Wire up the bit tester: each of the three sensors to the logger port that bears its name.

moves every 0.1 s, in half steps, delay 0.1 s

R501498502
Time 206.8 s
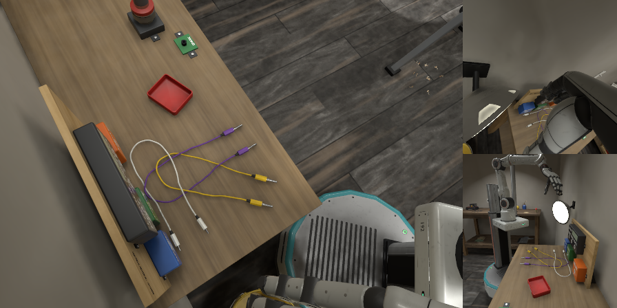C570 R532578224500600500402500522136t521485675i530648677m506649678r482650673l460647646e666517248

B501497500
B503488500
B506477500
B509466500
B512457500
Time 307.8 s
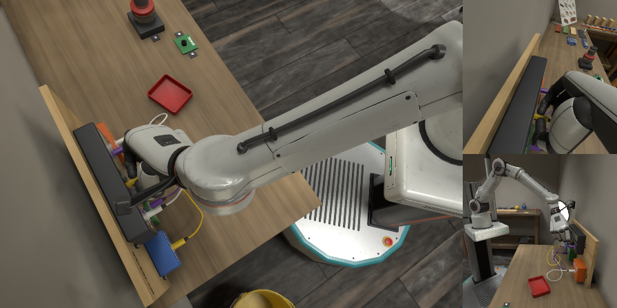C570 R465650285467590474457510590000t521552654i526579657m509565589r486561579l469559572e591538301

hold
R502500503t505520490i504481488
R501500502t502507497i501493496
Rt500499500i501500500
R502500503t500498500i500501500
Rt500498500i500502500
R505498504t500498500i499503500
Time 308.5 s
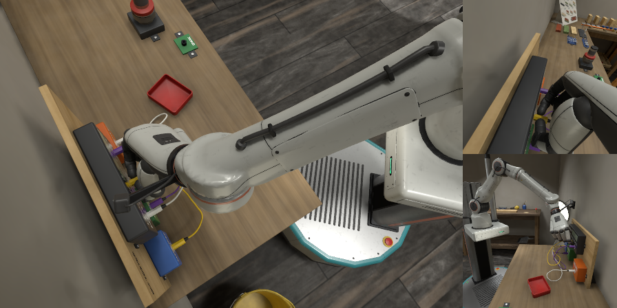C570 R465650286467591474457511590001t521550654i526580657m509565589r486561579l469559572e591539301

R512486506t501494500i499508500m500499502r500499502l500499502
R518472511t502489501i498513499m500499508
R525468516t502493500i499509499m500499508r500497508l501498507
R525476516t502498501i500503500m499500509r500498505l501498505
R517486510t501501500i500499500m499499508r500496506l502497505
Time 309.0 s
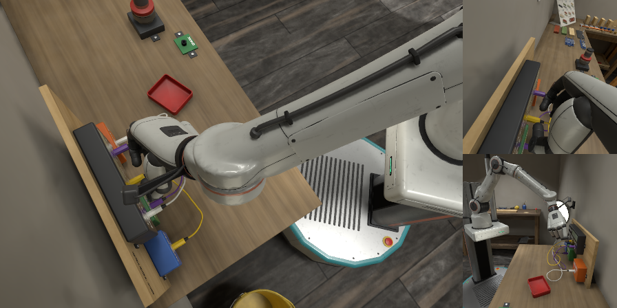C570 R469644288467590473458511590015t523541654i525592656m509563598r486558586l469557578e596534303

R508494504t501501500m500499507r500498505l501498504
hold
Rm500500502r500500503l501500503
R505494504t500497500i500503500r500501502
R518478511t499491500i499508500r500501502l500501502
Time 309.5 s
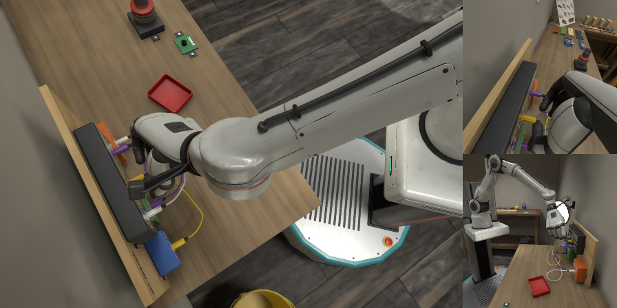C570 R470644289467591474458511590014t524542655i524592657m509562605r486556592l470554583e597533304

R534462522t498486507i497513507r500501502
R550452530t496486515i497516517
R562452536t499489518i498512517
R567458539
R570466542t501498506
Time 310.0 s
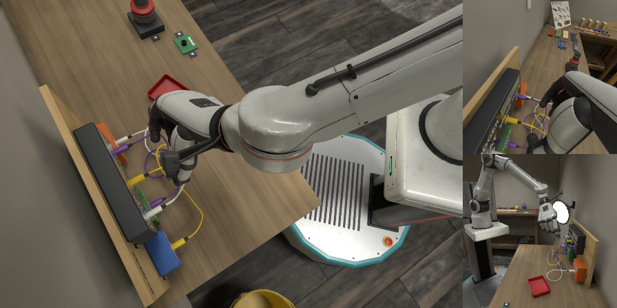C570 R482633296466590473458511590043t521523672i521612674m509562605r486557594l470555584e608526308

R573470543t500499502i500500501
R571474541t500498501
R565480539t500500499
R553486533t500499500
R532492519
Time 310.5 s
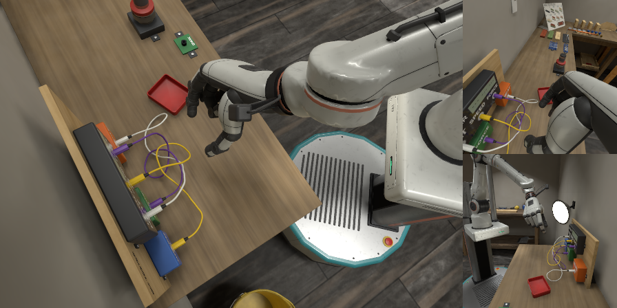C570 R501626308466590473457511590044t522522675i521612676m509562605r486557594l470555584e630517315

hold
R501502502
hold
hold
hold
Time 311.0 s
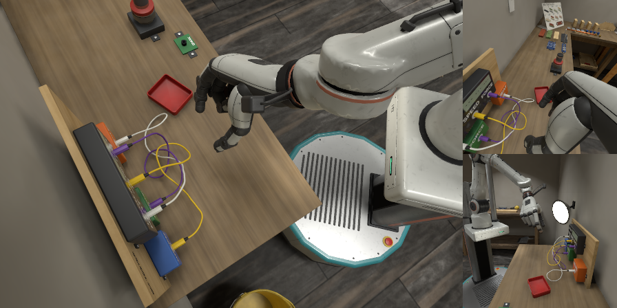C570 R502626309467591474458511590045t522521675i521612676m509562605r486557594l470555584e631517316

hold
hold
hold
hold
hold
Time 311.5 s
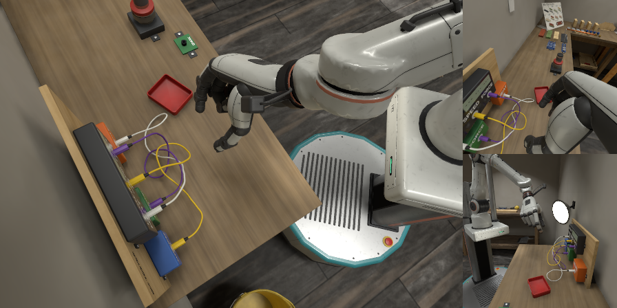C570 R502626309467591474458511590045t522521675i521612676m509562605r486557594l470555584e631517316

done
